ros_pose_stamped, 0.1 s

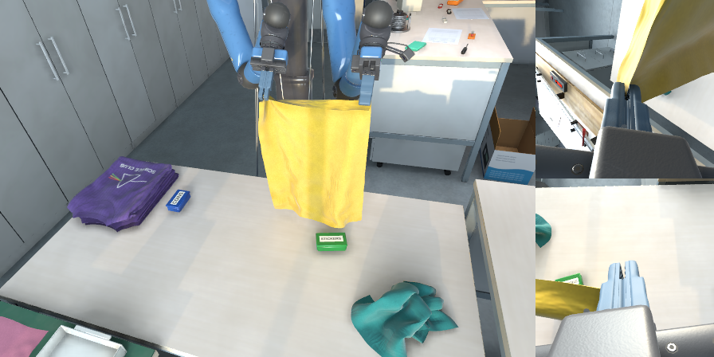R 521 100 1288, 70 1 -71, 13 -98 12, 3. L 516 369 1289, 70 1 -71, -71 -1 -70, 3. Base. Camera 1349 428 1713, -72 -30 -63, -32 94 -8
right_pose: {position: {x: 0.5210, y: 0.1001, z: 1.2883}, orientation: {x: 0.921, y: 0.083, z: 0.380, w: 0.029}}
right_gripper: {position: 0.0033}
left_pose: {position: {x: 0.5165, y: 0.3687, z: 1.2889}, orientation: {x: -0.657, y: 0.652, z: -0.266, w: 0.270}}
left_gripper: {position: 0.0026}
base: {forward: 0.0000, left: 0.0000, turn_left: 0.000}

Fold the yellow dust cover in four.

right_pose: {position: {x: 0.5204, y: 0.1048, z: 1.2882}, orientation: {x: 0.921, y: 0.084, z: 0.380, w: 0.031}}
right_gripper: {position: 0.0060}
left_pose: {position: {x: 0.5160, y: 0.3735, z: 1.2878}, orientation: {x: -0.657, y: 0.651, z: -0.269, w: 0.269}}
left_gripper: {position: 0.0000}
base: {forward: 0.0002, left: 0.0017, turn_left: 0.000}
